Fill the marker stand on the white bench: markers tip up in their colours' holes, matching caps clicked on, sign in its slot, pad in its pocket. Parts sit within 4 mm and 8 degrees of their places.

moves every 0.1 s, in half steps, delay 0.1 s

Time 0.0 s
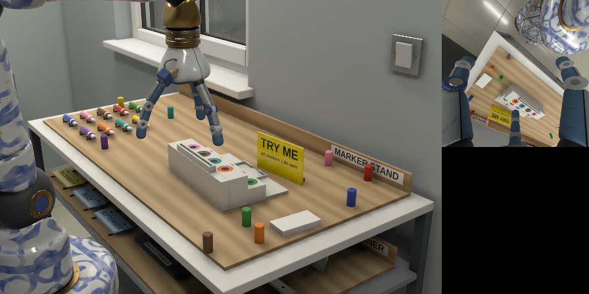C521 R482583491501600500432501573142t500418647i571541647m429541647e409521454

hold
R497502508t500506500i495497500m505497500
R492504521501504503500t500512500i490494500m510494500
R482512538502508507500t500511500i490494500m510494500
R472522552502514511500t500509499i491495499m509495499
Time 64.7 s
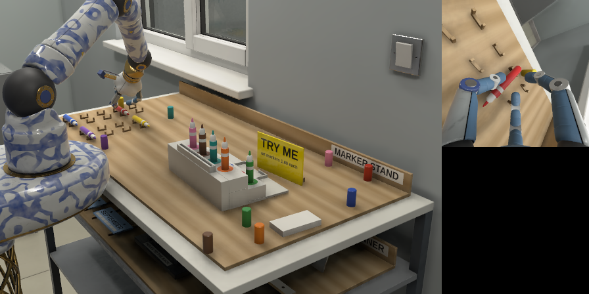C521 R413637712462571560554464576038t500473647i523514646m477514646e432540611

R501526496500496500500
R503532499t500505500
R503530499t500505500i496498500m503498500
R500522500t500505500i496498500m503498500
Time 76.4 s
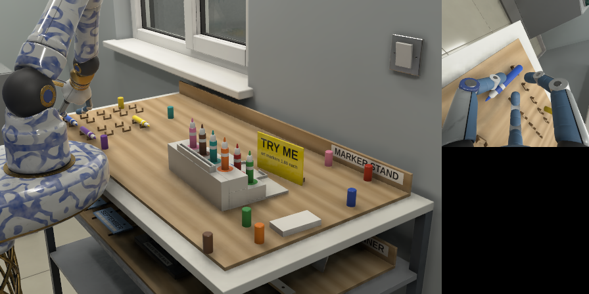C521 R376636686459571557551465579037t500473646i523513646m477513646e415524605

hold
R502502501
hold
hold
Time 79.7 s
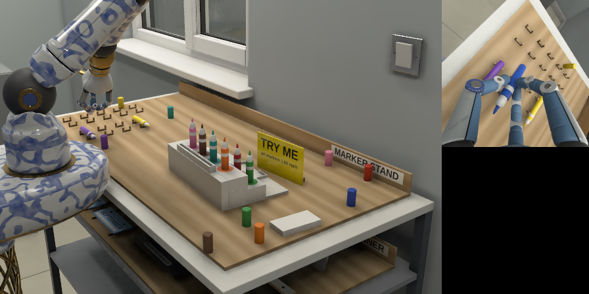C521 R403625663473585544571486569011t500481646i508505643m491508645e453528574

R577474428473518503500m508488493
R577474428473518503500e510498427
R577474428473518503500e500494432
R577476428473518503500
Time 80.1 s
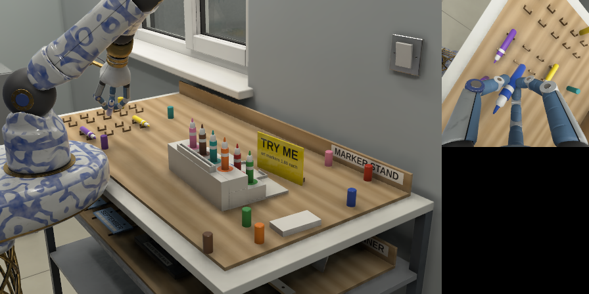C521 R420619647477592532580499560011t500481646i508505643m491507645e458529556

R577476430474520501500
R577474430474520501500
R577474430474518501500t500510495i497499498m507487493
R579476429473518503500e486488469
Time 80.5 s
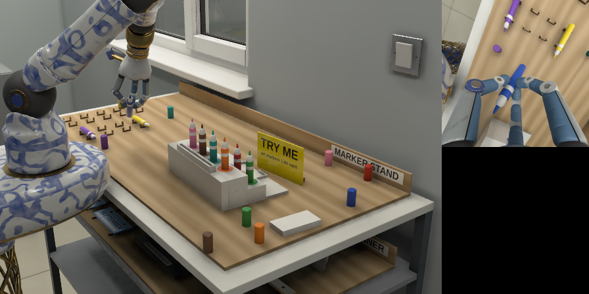C521 R437614632480596518588509547011t500481646i508505643m491507645e457528543

R581476432473520503500
R579474431474520501500
R579476431474518501500
R581478430474518501500i498500499m508487493
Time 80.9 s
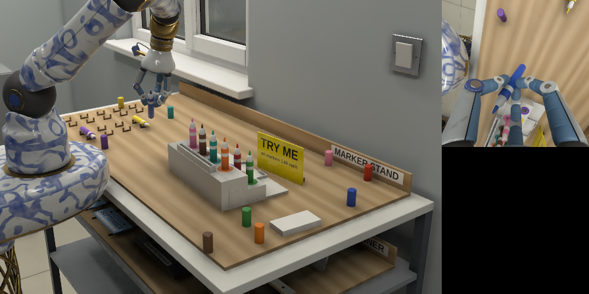C521 R455609616480598504593518532011t500480646i508504643m490507645e454526536

R581480430474520501500
R581480430474520501500
R581484432474518501500
R583488430474518501500
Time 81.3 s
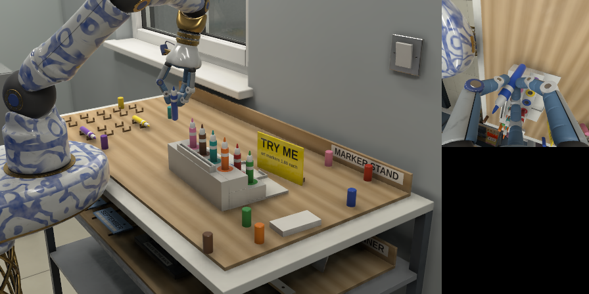C521 R474603599478597487596524512011t500480646i508505643m490507645e454527534

R584496429474518501500
R584504429475520499500i499500500e517512523
R582520434477518500500e522520527
R576536438477518500500
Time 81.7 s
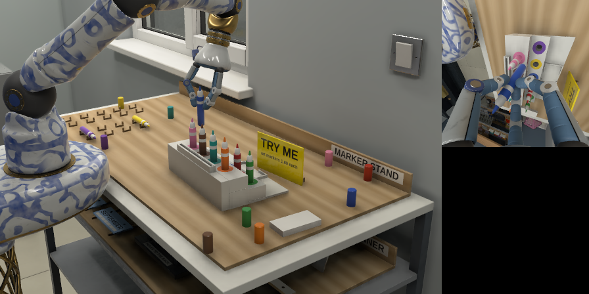C521 R490603585475593475597525496011t500480646i508505643m490507645e457529536

R558550453478514501500
R532552476484510498500i498498498
R513540494490504498500
R504524500496502499500
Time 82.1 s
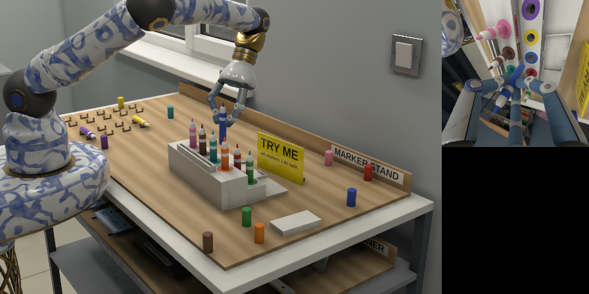C521 R502612574470589465595524482011t500480646i508505643m491507645e463537540

R502512501t500509496i500500501m506489494
R499506502t500507497i502501502m504491496
R499502502t500508497
hold
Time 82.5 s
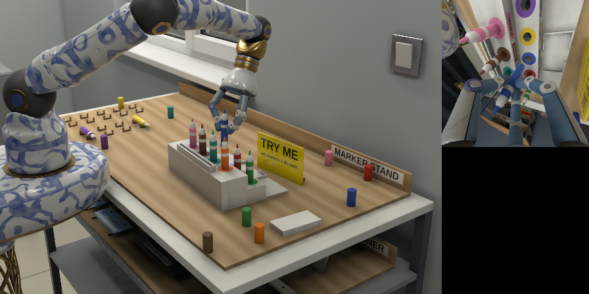C521 R502615574471588463595524480011t500480646i508505643m491507645e465539541

Rt500507497i500500499m503494497
Rt500505498i501501500m502495498
hold
hold
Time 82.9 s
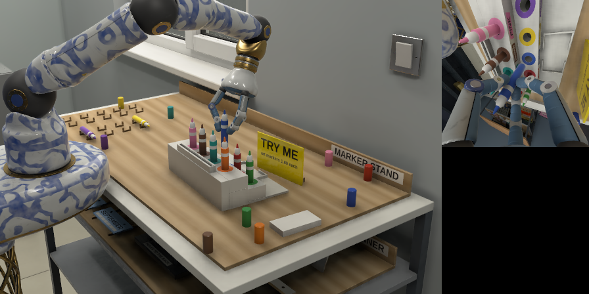C521 R502615574471588464595524481012t500480646i509505643m490507645e465539541

R502516501498500499500
R503532499494500498500
R504538501494500500500
R504534501496500499500
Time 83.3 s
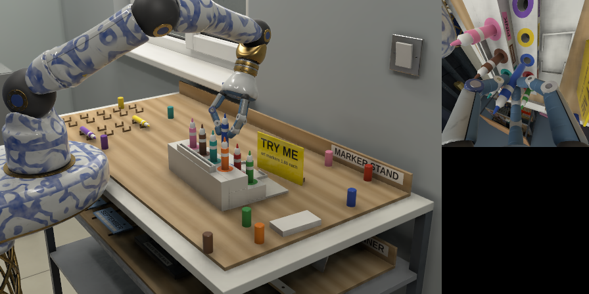C521 R503619574471588462595523480013t500480646i509506644m490507645e466540542

R502528501498500499500
R500522500
R500522500
R500526500
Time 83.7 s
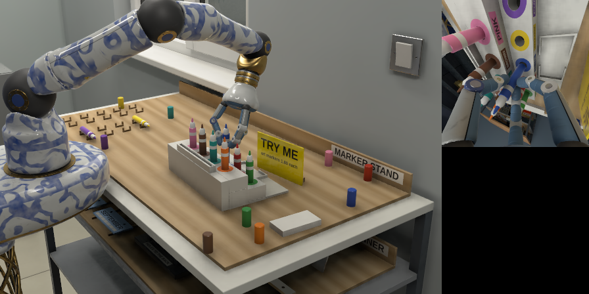C521 R503625574471587460595522480013t500480646i509506644m490507645e468544543

R500530500
R500528500
R498518499
hold
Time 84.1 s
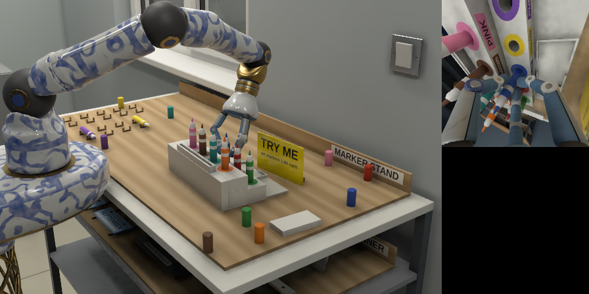C521 R503631574471587460595522480013t500480646i510506644m490507645e469547543

hold
hold
R500502500t500503499m501497499
R500506500t500501500m501500500
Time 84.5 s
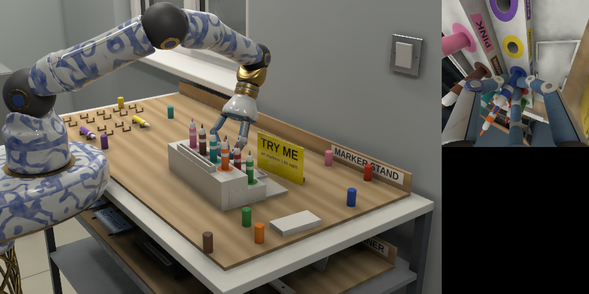C521 R503632574471587460595522480013t500480646i510506644m490507645e469547543

R500506500t500499500i501501500m499500500
Rt500498500i502501500m498500500
R500496500t500497500i503502500m497500500
R500490500t500497500m497501500
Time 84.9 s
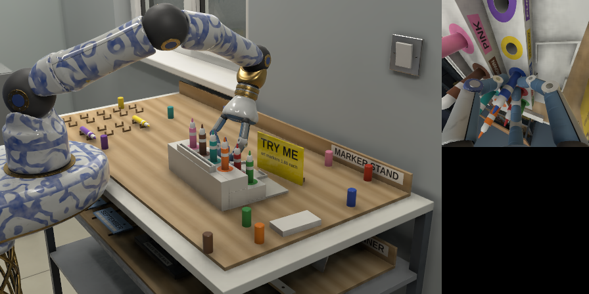C521 R503633574471587460595522480017t500478646i511507644m488509646e469547543

R500476500t500494500i509505501m490505500
R500460500t500496500i510505502
R495438507509494499500t500498500m492504501
R488420515515486499500i505503502
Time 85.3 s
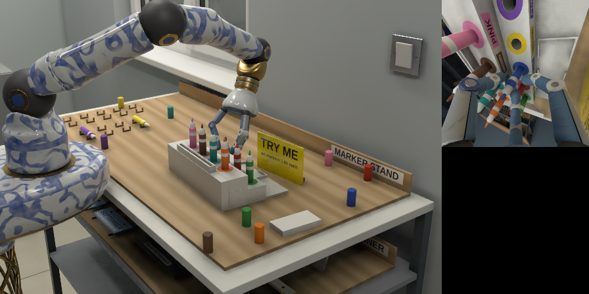C521 R503626574472587461596522480033t500473646i519511645m480512646e468545543

R472416535523480500500i503502501
R462424556528478500500i502501501
R452440574530476500500m499500500
R444458584530476500500
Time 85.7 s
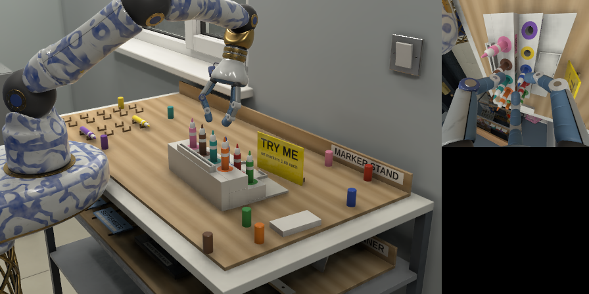C521 R497610584478594473597523499037t500473646i523513646m478514647e461534539

R442476589532476501500
R440486593532476501500
R438494592532476501500
R438502594533476502500
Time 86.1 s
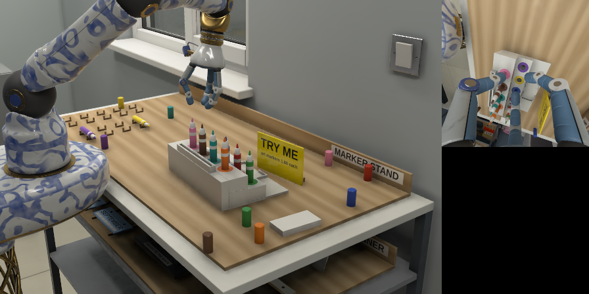C521 R483605606481598493595520524038t500473646i523513647m477514647e457529538

R440508593534476500500
R440512593532476499500
R440514595532476501500
R440516595533476502500
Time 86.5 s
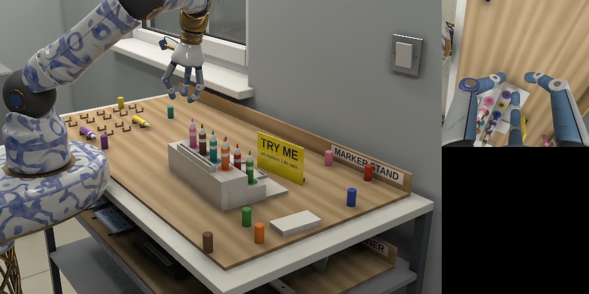C521 R471606623482598509590513542038t500473646i523513647m477514647e459531539

R440520593534476500500
R440520593534476500500
R442524594534476500500
R443526592534476500500e525538537
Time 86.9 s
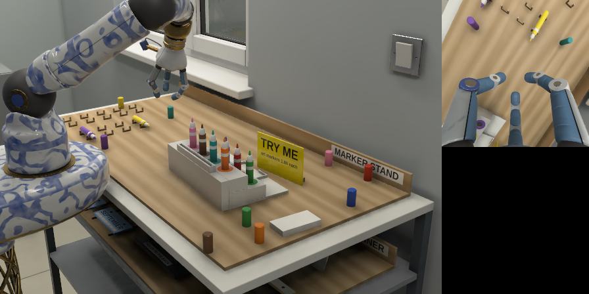C521 R458610644478593528580501559038t500473646i523513647m477514647e464537544

R441530591533476502500e525542541
R442536589532476501500
R446544589532476499500
R447550585534476500500
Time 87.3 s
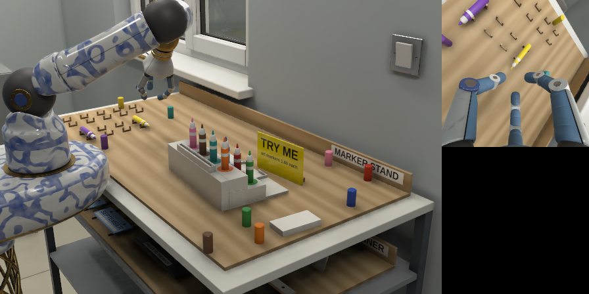C521 R445617663471585544569486571038t500473646i523513647m477514647e469546554

R452562578534476500500
R459574566532476499500
R473570543526482499500
R485556522517490500500
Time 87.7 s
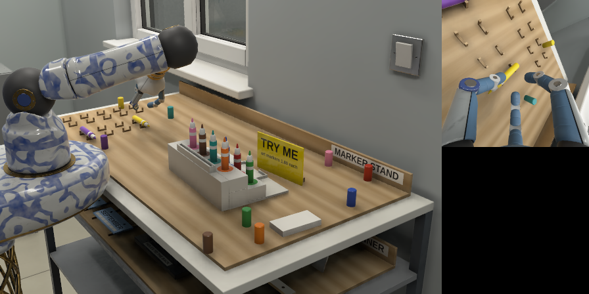C521 R435630678463574556555469578038t500473646i523513647m477514647e474562564

R495538507508494501500
R499522502
R500510500
hold
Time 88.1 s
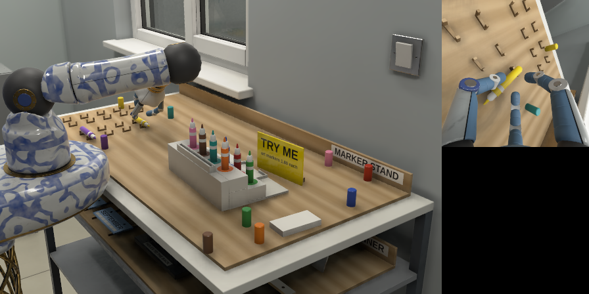C521 R435637680460571558552465578038t500473646i523513647m477514647e475572565

hold
hold
hold
R500512500t500505500i496497500m504497500e499498502
R500526500501502498500
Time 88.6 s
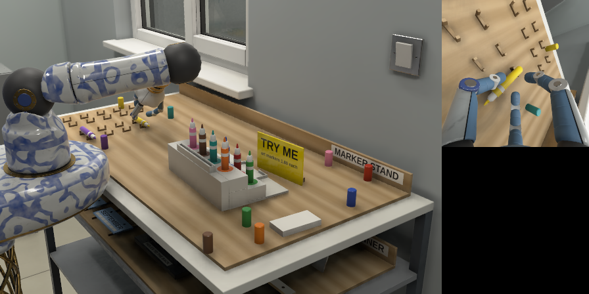C521 R434638680460571558552465578036t500474646i523513647m477513647e475572566

R501532503t500505500i496497500m504497500
R500532500t500505500i495498500m505498500
R500524500t500505500i495498500m505498500
R501514498t500505500i495498500m505498500
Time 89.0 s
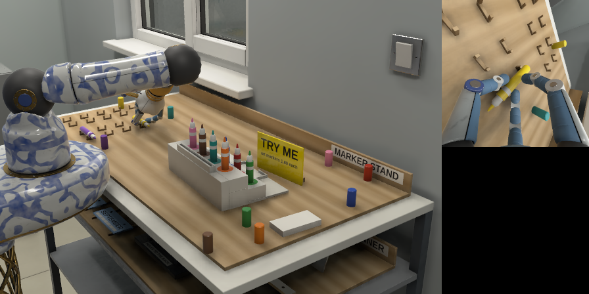C521 R434644680461571559553465577025t500480647i518510647m482510647e475573567

R502506501t500499500i495497500m504497500
R502504501i499499500m502498500
R500504500500500500500t500505498i494496497m505496497
Rt500508497i492495495m507496495
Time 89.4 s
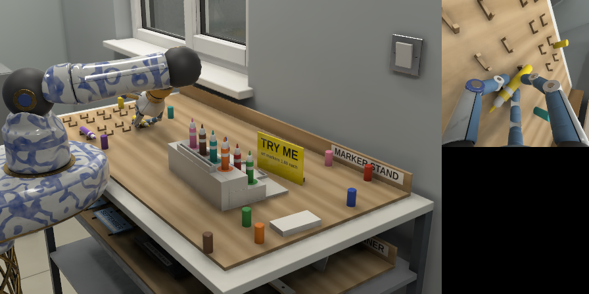C521 R435644680461571559553464577022t500479647i517510648m485509647e475574567

R500504500i491495496
Rt500507497i490494495m508495496
Rt500507497i489494495m508494496
R502502501t500508497i488493494m510494495
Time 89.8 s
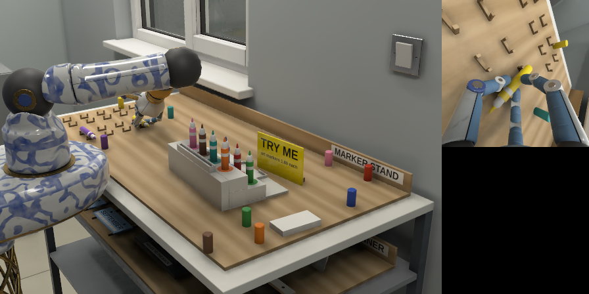C521 R434645680461570560553464577019t500482646i517509647m486509646e475575567

R503490499t500509496i486493493m510493494
R503474499496502500500t500510496i485492493m511493494
R505452493489508500500t500511495i488494494m512492493
R508436484483512500500t500509496i495498498m510492494
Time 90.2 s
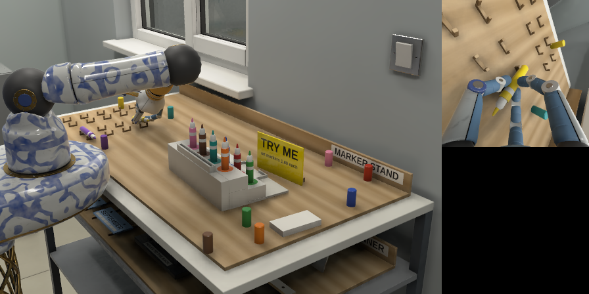C521 R435641680462571559554466577013t500483646i510506644m488509645e475573566

R518426468477518500500t500507497i500500501m507492496
R531426452471522502500t500508496i499499500m508491495
R537432439470524502500t500509496i497498499m509489494e476416468
R542440432467524503500t500510495i495497497m510488492
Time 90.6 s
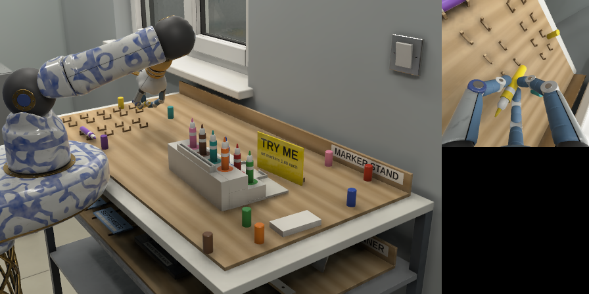C521 R441624670470582549567481572013t500483646i510506644m488509646e471552561

R543448429467524503500i496497498m510488493
R547454425470522502500t500511495i496498498
R550460422470522502500m510488493
R552464421469524503500
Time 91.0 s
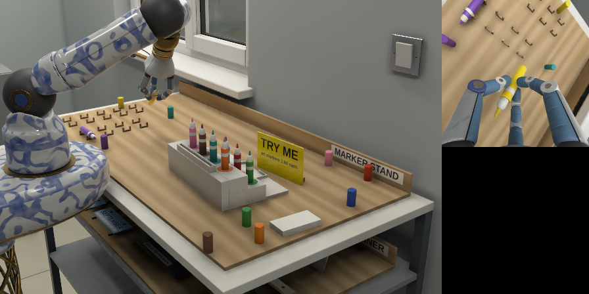C521 R450615656476590536577495563012t500483646i510506644m488509645e467543555

R552468421467524503500e475460474
R552472421468524501500t499511495i497498499m510487492e473460480
R551474419468524501500
R554476417468524501500
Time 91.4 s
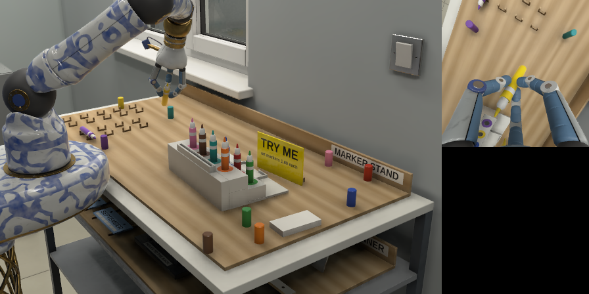C521 R463608637480596517588510546012t500483646i510506644m487508645e461533547

R554478417469524503500t499511495i499499499m509486492
R553480419469524503500
R555482420468524501500
R556484418468524501500t499511494i500499500
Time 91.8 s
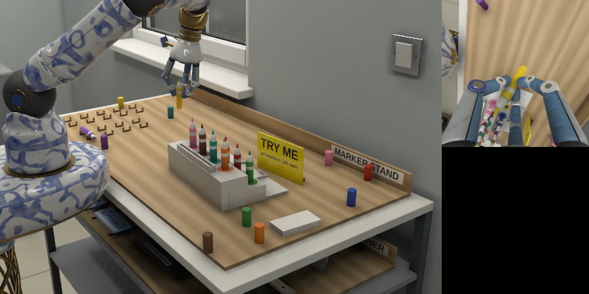C521 R473604621480598501594519529013t500483646i510506644m487508645e459530544

R556488416468524501500
R557494414468524501500
R556502416469524503500
R556512418469524503500
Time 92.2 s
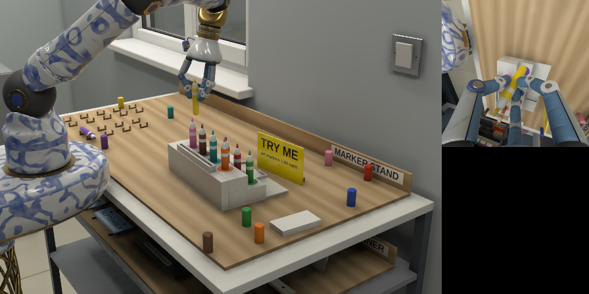C521 R485602603478596483597524507013t500483646i510505644m487508645e458529544

R552530423468522501500
R546546432468522501500
R531552456476518502500
R515550478485510501500
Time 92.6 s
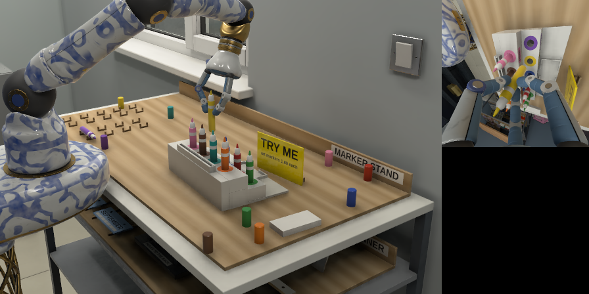C521 R495609588471590467596525485013t500483646i510505644m487508645e462534545

R505534493492504499500
R501518498496502499500t499508497i502501501m506491496
R500508500t499508497
Rt499509496m507490495
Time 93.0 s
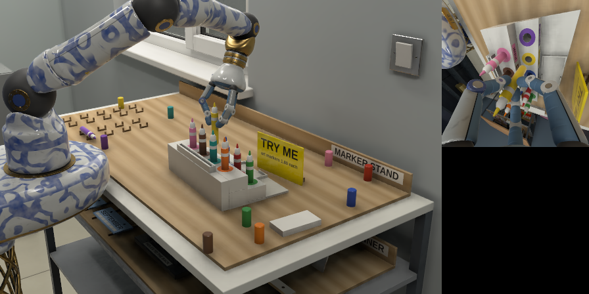C521 R496615586470588464595524480014t500483646i511506644m487508645e465538547

Rt499509496
R500500500
hold
hold
R500518500497500501500
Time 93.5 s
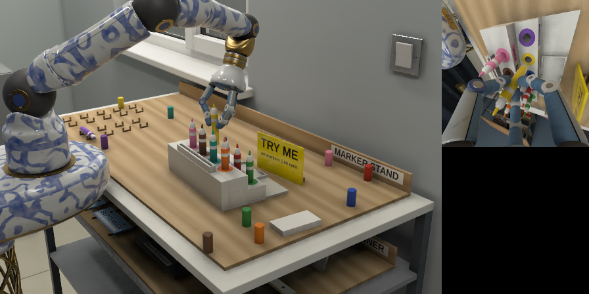C521 R496615586470588464595524480014t500483646i512506645m487508646e465538547

R500534500494500504500
R500538500494500504500
R500534500495500502500
R500528500
